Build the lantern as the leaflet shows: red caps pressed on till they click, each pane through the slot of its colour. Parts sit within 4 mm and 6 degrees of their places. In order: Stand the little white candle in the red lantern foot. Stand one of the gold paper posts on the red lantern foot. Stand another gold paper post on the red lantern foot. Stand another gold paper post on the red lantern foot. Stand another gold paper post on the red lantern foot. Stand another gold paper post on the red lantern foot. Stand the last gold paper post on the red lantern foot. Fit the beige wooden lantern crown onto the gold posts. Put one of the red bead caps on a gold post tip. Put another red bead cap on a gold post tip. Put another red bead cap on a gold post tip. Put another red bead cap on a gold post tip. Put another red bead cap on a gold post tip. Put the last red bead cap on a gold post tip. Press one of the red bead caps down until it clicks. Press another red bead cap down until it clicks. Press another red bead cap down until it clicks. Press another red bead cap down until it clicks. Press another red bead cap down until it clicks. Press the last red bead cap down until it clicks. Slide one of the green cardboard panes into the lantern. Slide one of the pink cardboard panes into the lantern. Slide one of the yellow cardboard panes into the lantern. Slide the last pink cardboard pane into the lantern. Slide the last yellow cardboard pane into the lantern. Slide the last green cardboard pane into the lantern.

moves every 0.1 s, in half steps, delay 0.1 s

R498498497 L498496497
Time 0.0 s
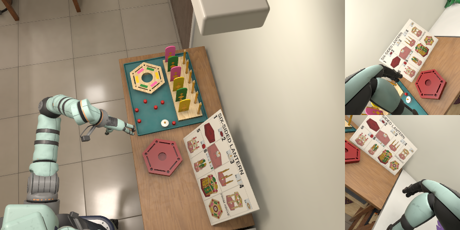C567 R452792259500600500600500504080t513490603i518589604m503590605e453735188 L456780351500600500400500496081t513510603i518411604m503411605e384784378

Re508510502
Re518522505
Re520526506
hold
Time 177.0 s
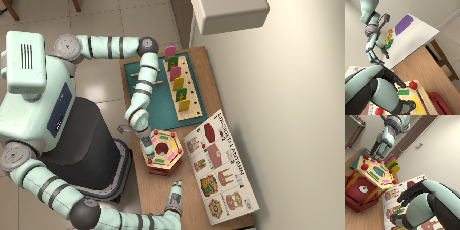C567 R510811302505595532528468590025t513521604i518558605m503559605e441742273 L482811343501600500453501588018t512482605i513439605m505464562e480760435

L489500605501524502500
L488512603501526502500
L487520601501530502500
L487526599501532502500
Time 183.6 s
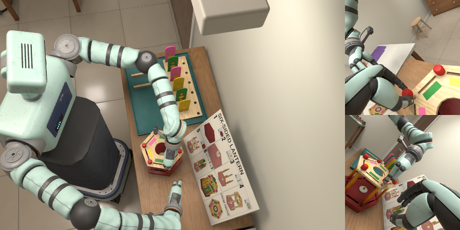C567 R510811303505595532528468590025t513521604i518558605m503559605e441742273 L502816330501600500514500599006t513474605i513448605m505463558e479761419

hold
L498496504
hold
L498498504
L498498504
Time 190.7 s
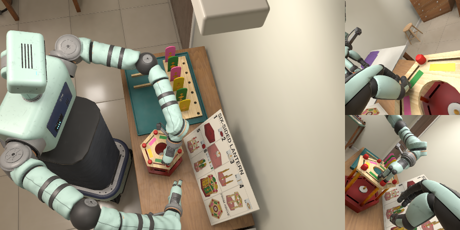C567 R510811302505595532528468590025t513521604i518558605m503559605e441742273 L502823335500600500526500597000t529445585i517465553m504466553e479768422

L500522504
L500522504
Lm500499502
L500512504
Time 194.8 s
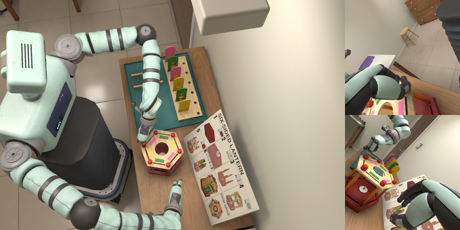C567 R510811303505595532528468590025t513521604i518558605m503559605e441742273 L476819357500600500526500597000t529445585i517465553m504466554e477758449

L497524502
L498524501
L498520501
L498518501
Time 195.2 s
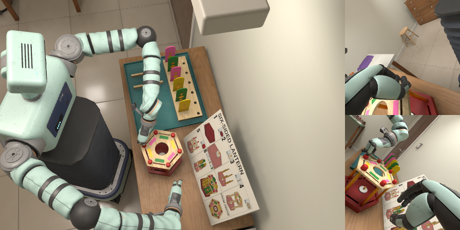C567 R510811303505595532528468590025t513521604i518558605m503559605e441742273 L476823357500600500526500597000t529445585i517465553m504466554e477760449

L499524503
L501524502
L502522503
L500512504
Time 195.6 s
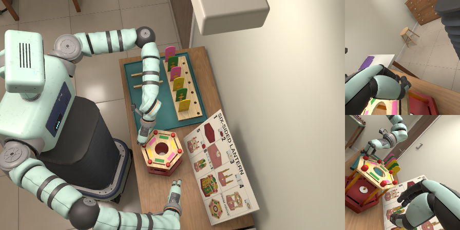C567 R509810303505595532528468590025t513521604i518558605m503559605e441742273 L475823356500600498526502597000t529445585i517465553m504467552e477762449

L499500506
L499482503m500499502
L500470504m500499502
L505474516
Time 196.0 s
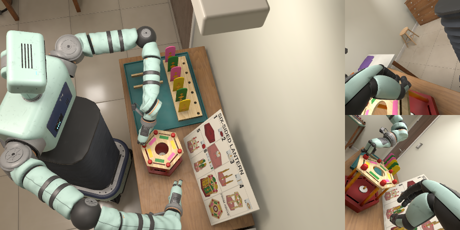C567 R510811303504595532528468590025t513521604i518558605m503559605e441742273 L476822356500600499526501597000t529445585i517465553m504466553e477760449

L517486530m500501500
L537492550m500500499
L551496565m500500499
L544498557e484500539
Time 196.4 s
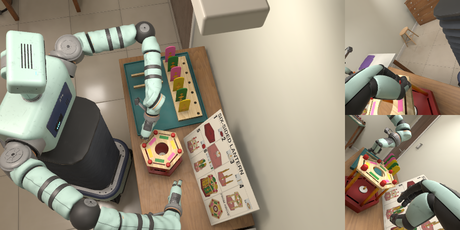C567 R510810302505595532528468590025t513521604i518558605m503559605e441742273 L480819363500600500526500597000t529445585i517465553m504466554e475759455

L528496539e491496523
L512496519
hold
hold
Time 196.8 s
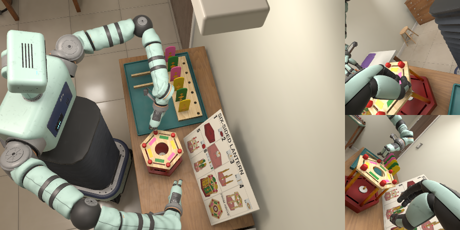C567 R510811303505595532528468590025t513521604i518558605m503559605e441742273 L488819372500600500526500597000t529445585i517465553m504466554e473758461

L497498499
hold
hold
L498512501
L498524501
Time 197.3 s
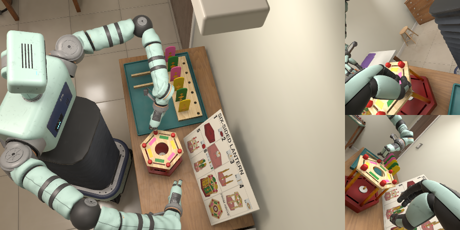C567 R510811303505595532528468590025t513521604i518558605m503559605e441742273 L488819372500600500526500597000t529445585i517465553m504466554e473758461

L500524500
L500520500
L498518501
L498524501m500500501
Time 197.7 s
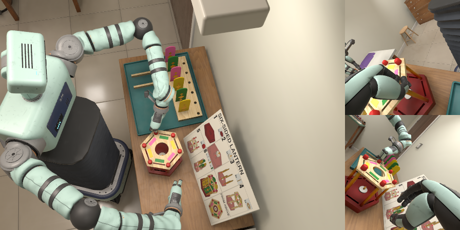C567 R510810303505595532528468590025t513521604i518558605m503559605e441742273 L488823372500600500525500597000t529445585i517465553m504466553e473761460

L499524503
hold
L500512504
L499500506
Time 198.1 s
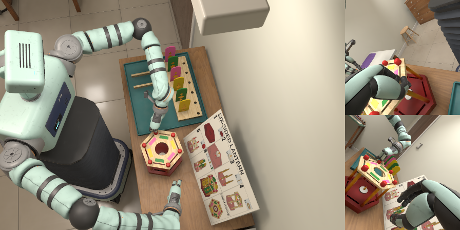C567 R509810303505595532528468590025t513521604i518558605m503559605e441742273 L488823371501600498526502597000t529445585i517465553m504467552e473762460

L498482504
L498468501m500499502
L511472498
L530486495m501500500
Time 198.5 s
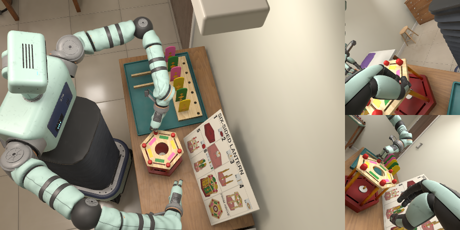C567 R511811303504595532528468590025t513521604i518558605m503559605e441742273 L489820372500600500526500597000t529445585i517465553m504466554e473760461

L560494490m500500499
L580496487
L569496489e513508458
L545496492499500498500e510504467
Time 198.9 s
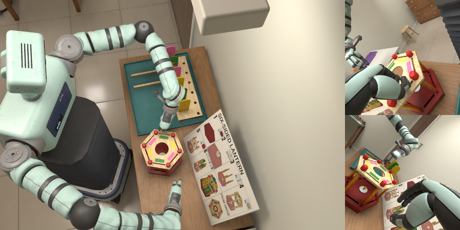C567 R510810303505595532528468590025t513521604i518558605m503559605e441742273 L501819370499600500526500597000t529445585i517465553m505466554e475762454

L521496496
hold
hold
hold
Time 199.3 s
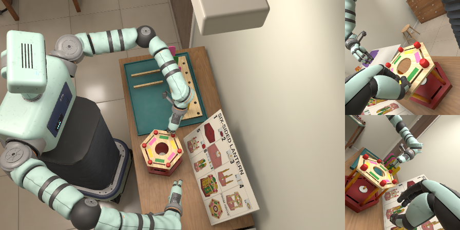C567 R510811303505595532528468590025t513521604i518558605m503559605e441742273 L507819369500600500526500597000t529445585i517465553m504466554e476762451

hold
hold
hold
L497498499
hold
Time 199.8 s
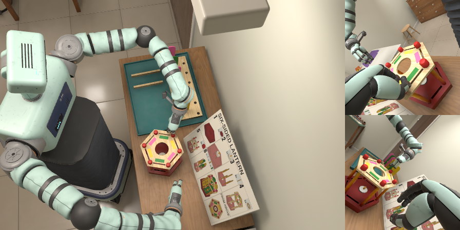C567 R510811303505595532528468590025t513521604i518558605m503559605e441742273 L507819369500600500526500597000t529445585i517465553m504466554e476762451

hold
L498510501
L498522504
L498524504
L498520501
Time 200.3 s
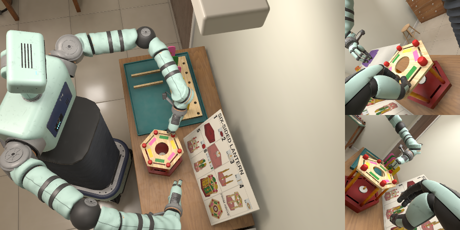C567 R510811303505595532528468590025t513521604i518558605m503559605e441742273 L507822369500600500526500597000t529445585i517465553m504466554e476764450

L500518500
L498524501m500500501
L499524503
hold
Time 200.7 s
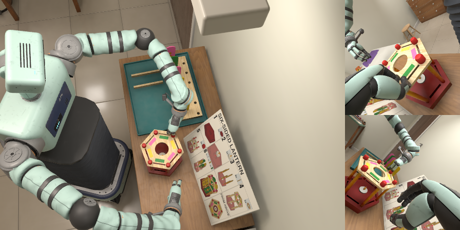C567 R510810303505595532528468590025t513521604i518558605m503559605e441742273 L507823368501600498526502597000t529445585i517465553m505467552e476766450

L500512504
L499500506
L498482504m500499502
L497468499m500499502
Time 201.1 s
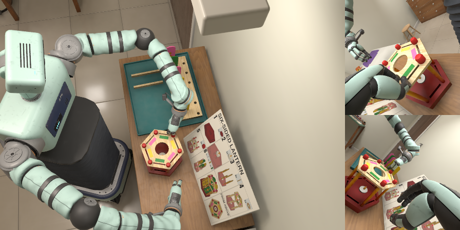C567 R510811303505595532528468590025t513521604i518558605m503559605e441742273 L507823369500600499526501597000t529445585i517465553m505467553e476766450

L500472486
L507486467m500500499
L519492440m500500499
L528494422e515502409
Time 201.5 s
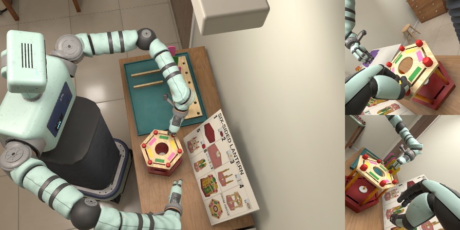C567 R510810303505595532528468590025t513521604i518558605m503559605e441742273 L509819365500600500526500597000t529445585i517465553m504466554e477763447

L525496432
L514496455
L504496481
L498496497
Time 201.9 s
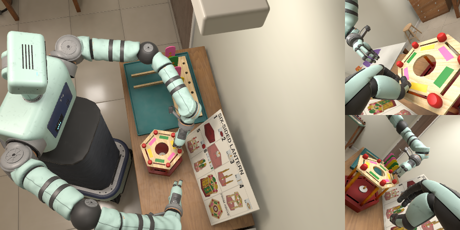C567 R510811302505595532528468590025t513521604i518558605m503559605e441742273 L514819351499600500526500597000t529445585i517465553m504466554e480764431

L497496502
hold
L498500501
L498512501
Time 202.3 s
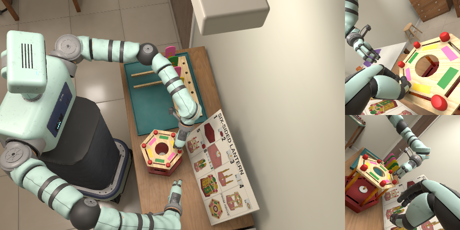C567 R510810303505595532528468590025t513521604i518558605m503559605e441742273 L514819351500600500526500597000t529445585i517465553m504466554e480764430

L498522501
L499522503
L499520503
L498518501
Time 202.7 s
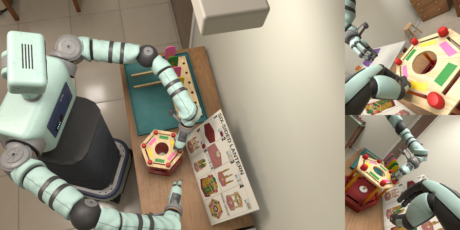C567 R510811302505595532528468590025t513521604i518558605m503559605e441742273 L514823351500600500526500597000t529445585i517465553m504466553e479766430

L499524503
L499524503m500500501
L500522504
L500512504
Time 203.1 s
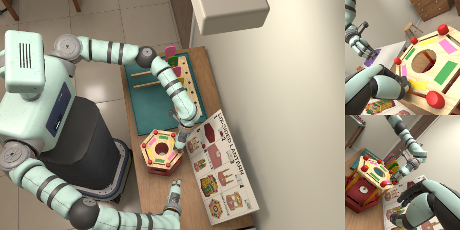C567 R509810303505595532528468590025t513521604i518558605m503559605e441742273 L514824350501600498526502597000t529445585i517465553m505467552e479768429

L499498506m500499502
L496482505
L495466503m500499502
L495458510
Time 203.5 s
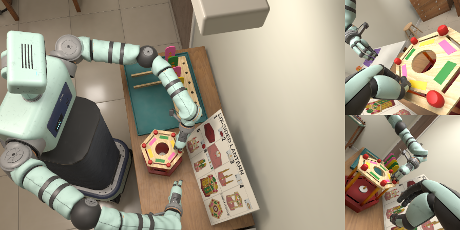C567 R511811303504595532528468590025t513521604i518558605m503559605e441742273 L515823351500600499526501597000t529445585i517465553m505466554e479767430

L496458519m501500500
L495462522m500500499e501476513
L498466523
L500478514
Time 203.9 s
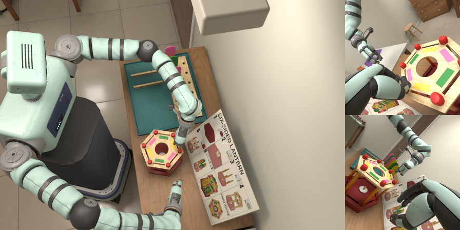C567 R510810303505595532528468590025t513521604i518558605m503559605e441741273 L514814354500600500526500597000t529445585i517465553m505466554e480761434

hold
hold
hold
hold
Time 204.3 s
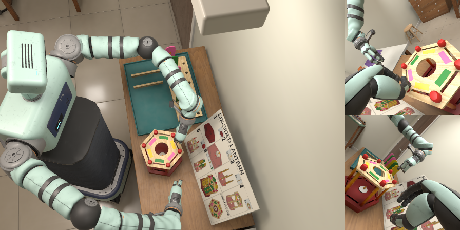C567 R510811303505595532528468590025t513521604i518558605m503559605e441742273 L515812355500600500526500597000t529445585i517465553m505466554e480760435

hold
hold
L497496502
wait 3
Lt500501502i500502503m500500501
Lt499510510i500505521m500502510
Lt497528519i501490543m500492534
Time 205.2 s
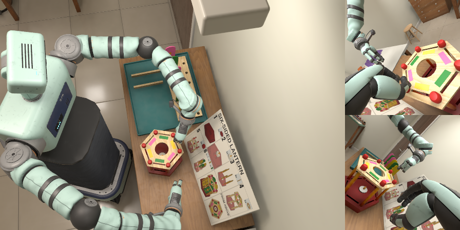C567 R510811303505595532528468590025t513521604i518558605m503559605e441742273 L514812355500600500526500597000t529446586i517465554m505466554e480760436

Lt492550518i503458549m500465548
Lt488546510i504443532m501445539
Lt487534501i502454508m501452519
Lt490522496
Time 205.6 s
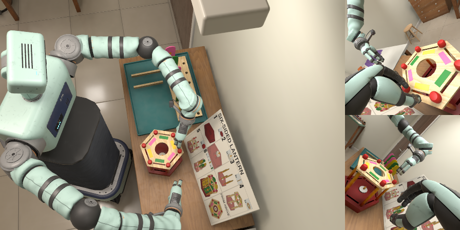C567 R510811303505595532528468590025t513521604i518558605m503559605e441742273 L514812355500600500526500597040t523488607i520433607m505439602e480760436

Lt494513497i500492498m500489499
Li500497499
hold
hold
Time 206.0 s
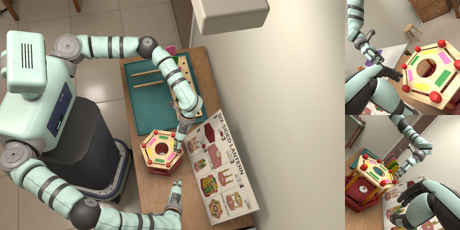C567 R510811303505595532528468590025t513521604i518558605m503559605e441742273 L514812355500600500526500597081t513510604i520411604m505411605e480760436

L497486514500498500500t499491501i500504501m500506500
L498474530502494499500t499489501i500510500m500512500
L501470561502490499500t500488501i500511500m500513500
L504472588502484499500t500488500m500512500
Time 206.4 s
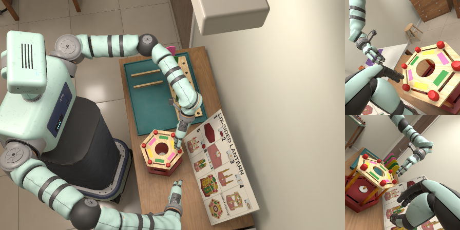C567 R510811302505595532528468590025t513521604i518558605m503559605e441742273 L514809358500600500524500597074t513503605i520417606m505416605e479758439

L504478602503478501500t500488500i500508499m500512500
L504486607504476502500t500488500i500511500m500512500e470480583
L506492606503474501500t500488500i500512500m500512500e465478579
L506496606503472501500t500489500i500512500m500512500
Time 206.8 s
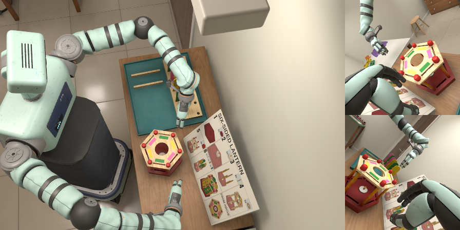C567 R510811303505595532528468590025t513521604i518558605m503559605e441742273 L516805380500600502508498600047t513490605i520430605m505431605e474753458

L504502607506474501500t500491500i500510500m500505500
L503506605506474501500t500497500i500505500m500505500
L504514602504478502500t500499500m500501500
L504520595503482501500t501491498i500505499m500506499
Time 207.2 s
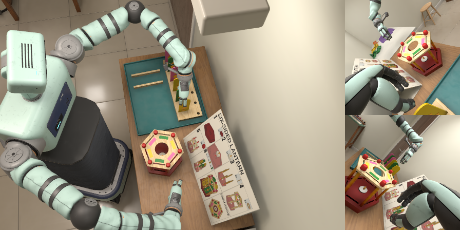C567 R510811303505595532528468590025t513521604i518558605m503559605e441742273 L517806403500600505488495599025t513479605i520442605m505441605e465750474

L501522568503486501500t500498500i500502500m500502500
L499520539t501490498i499505499m500505499
L501512516t500502500i500499500m500499500
L499502503500498500500
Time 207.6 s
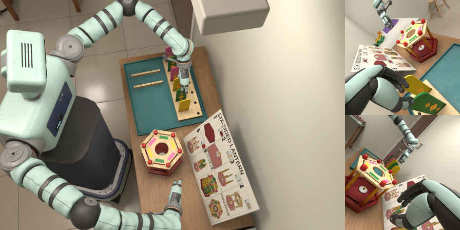C567 R510810303505595532528468590025t513521604i518558605m503559605e441742273 L518811419498600506478494597017t513474604i520446605m505445605e458751482

Lt499505501m500498501
hold
hold
hold
L498496497
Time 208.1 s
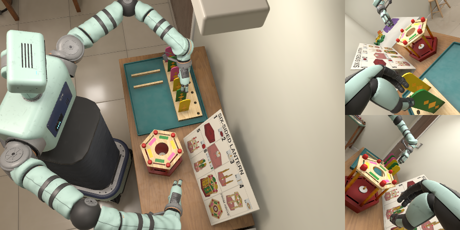C567 R510811303505595532528468590025t513521604i518558605m503559605e441742273 L518812419498600506477494597021t513477605i520444605m505444605e458751482

hold
hold
hold
L496512498e506502494
L496526498t500496500i500502500m500503500
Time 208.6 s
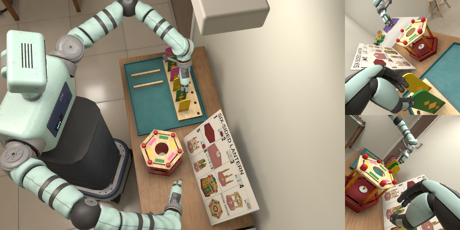C567 R510811303505595532528468590025t513521604i518558605m503559605e441742273 L518812419498600506477494597021t513477605i520444605m505444605e458751482

L497530499t500494500i500504500m500505500
L497528502m500506500
L497516502t500495500i500504500m500506500
Lt500495500i500504500m500506500
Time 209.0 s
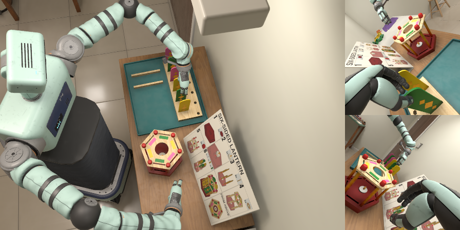C567 R510811303505595532528468590025t513521604i518558605m503559605e441742273 L518818419498600506477494597012t513473605i520447605m505448606e459753481

Lt500495500i500504500m500506500
Lt500495500i500504500m500506500
Li500505500m500503499
Lt500500499i500505500m500501499
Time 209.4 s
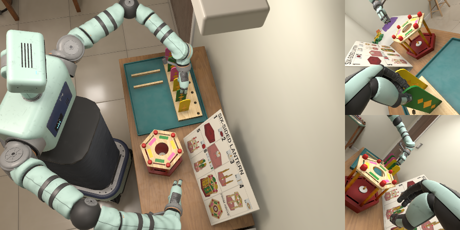C567 R510811303505595532528468590025t513521604i518558605m503559605e441742273 L518819419498600506477494597003t513468605i520452605m505454606e459754481

Lt500500499i500505500m500500499
Lt500494498i500501499m500504498
Lt501488497i499501499m500506498
Lt501487497
